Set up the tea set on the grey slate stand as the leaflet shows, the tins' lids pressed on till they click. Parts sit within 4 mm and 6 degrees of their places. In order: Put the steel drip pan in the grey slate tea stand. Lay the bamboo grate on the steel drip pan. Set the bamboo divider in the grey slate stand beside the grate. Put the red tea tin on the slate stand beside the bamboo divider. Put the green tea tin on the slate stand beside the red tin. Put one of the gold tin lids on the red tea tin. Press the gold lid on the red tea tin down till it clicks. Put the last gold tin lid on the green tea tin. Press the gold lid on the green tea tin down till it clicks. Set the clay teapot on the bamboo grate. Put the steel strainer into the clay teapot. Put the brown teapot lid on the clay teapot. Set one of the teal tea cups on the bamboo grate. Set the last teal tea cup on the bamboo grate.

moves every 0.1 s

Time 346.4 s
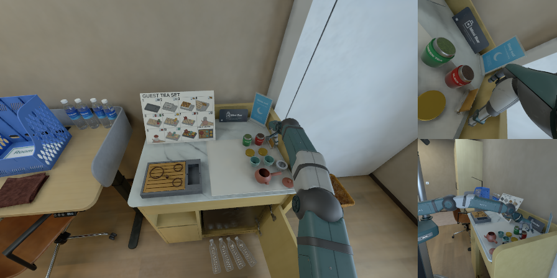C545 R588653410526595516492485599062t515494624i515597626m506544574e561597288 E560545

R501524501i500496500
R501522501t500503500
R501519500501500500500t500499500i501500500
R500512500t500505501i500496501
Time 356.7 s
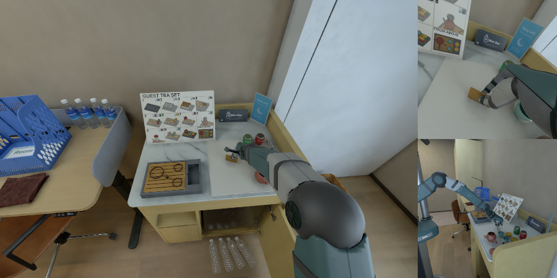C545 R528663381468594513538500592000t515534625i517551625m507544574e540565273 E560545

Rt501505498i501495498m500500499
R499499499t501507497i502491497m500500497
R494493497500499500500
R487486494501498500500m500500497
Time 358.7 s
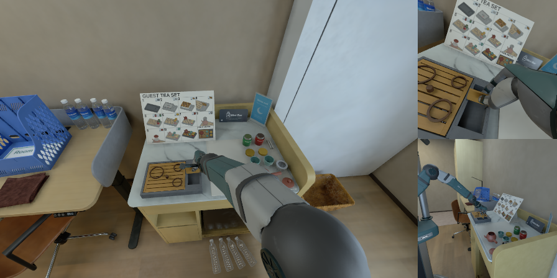C545 R478653357466594503506499600000t515536624i518550625m507544563e523554259 E560545

R501500500500502502500
R502501501501503503500
R502503500
R501505500
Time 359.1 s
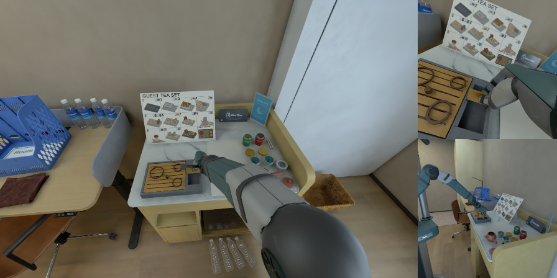C545 R478654357463593505509498600000t515536624i518550625m507544563e523554259 E560545

R500506500
R500505500
R500505500
R500505500
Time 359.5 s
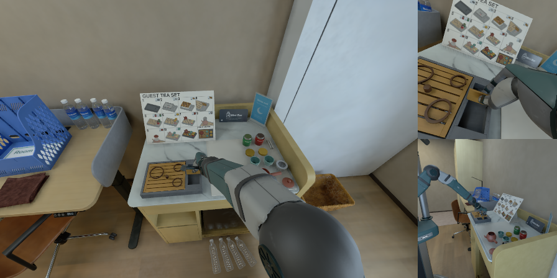C545 R478656357463593505509498600000t515536624i518550625m507544563e523555260 E560545

Rt502508498m500501500
hold
hold
R500500499
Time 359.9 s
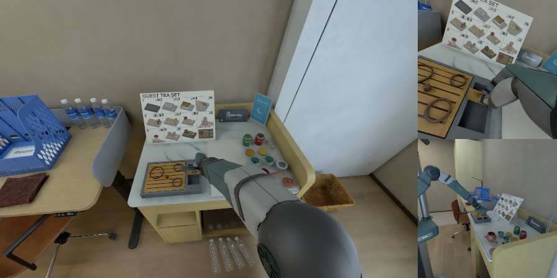C545 R478657357463593505509498600000t516536624i518550625m507545563e523555260 E560545

R500503500
R500505500
R501506500
R501505500
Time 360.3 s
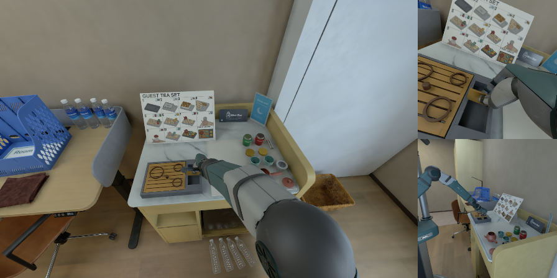C545 R478659357463593505509498600000t516536624i518550625m507545563e523556261 E560545

R500505500
R500506500
R500506499
R500506499
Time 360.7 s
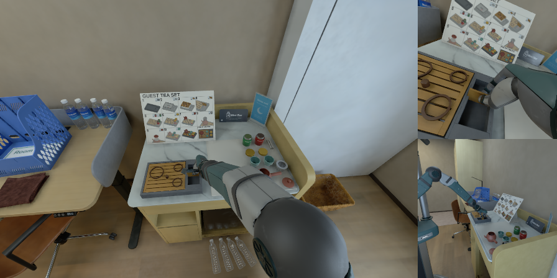C545 R478661357463593505509498600000t516536624i518550625m507545563e522557262 E560545

R500506500
R500505500t501504499i500496499
R500501500t500501500i500499500
Rt500498500i500502500
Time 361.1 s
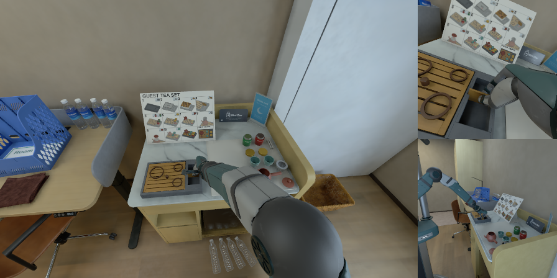C545 R478662357463593505509498600000t516535624i517551626m507545563e522558263 E560545

Rt500496500i500504500
Rt500494500i499512501m500499502
Rt500495500i498515500m500499506
Rt500498500i498510499m500498507
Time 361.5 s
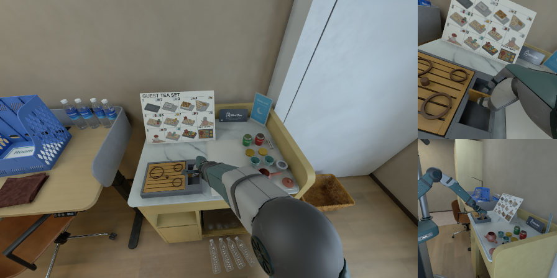C545 R478662357463593505509498600008t515529624i516561626m507544566e522558263 E560545

Rt500503500i499503499m500500508
R501495500
R503485501
R510478506502499497500t500489500i499511500m499500502
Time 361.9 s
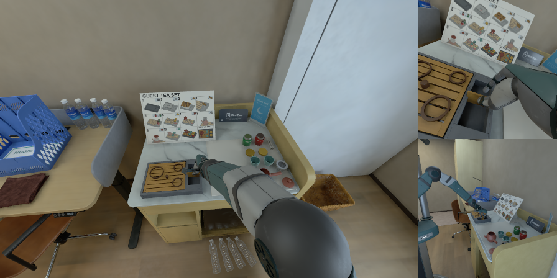C545 R479658358464593505509498600005t515532624i516562625m507544573e523557262 E560545

R521476513504496494500t500478500i499521500
R532480521506494490500
R541488526506493487500m500500501
R546495529507492485500
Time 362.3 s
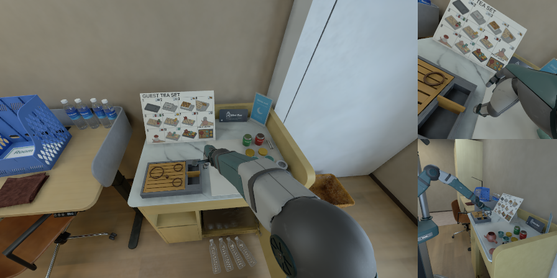C545 R493652367478597510499489599036t515512625i515582625m506543574e527555262 E560545

R547498530507492485500
R547498530507492484500
R547499529506492484500
R547499529506492484500
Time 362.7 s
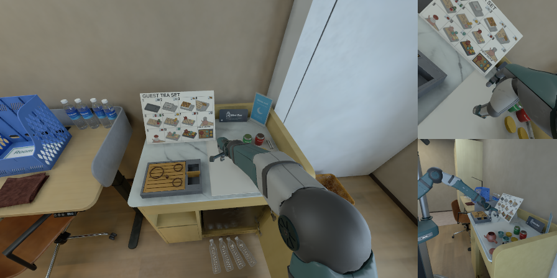C545 R513651379498598518484482597038t515510624i515582625m506544574e533559267 E560545

R547499529506492483500
R547499529505492483500
R547499529505492483500
R546500529504492483500
